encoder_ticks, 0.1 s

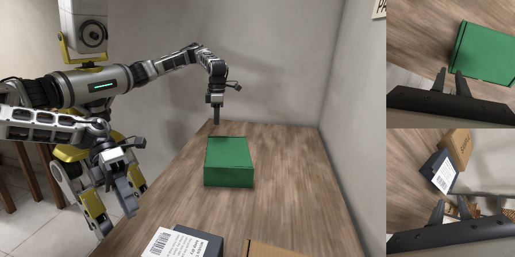R joints 109 51 -124 122 31 -73 16, 529 -256 141, 79 -24 -56, 54 -16 83, 30. L joints 119 56 -120 104 104 -82 74, 435 275 148, 0 0 -100, 50 -87 0, 24. Torso joints 359. Base. Camera 843 -466 465, -54 75 -38, 82 57 -3
3290,2631,635,3437,2397,1218,2227,30,3404,2680,688,3236,3236,1119,2887,24,359,0,0,2048

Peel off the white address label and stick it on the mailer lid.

3264,2626,630,3431,2370,1219,2245,30,3404,2678,688,3235,3236,1119,2887,24,359,0,0,2048
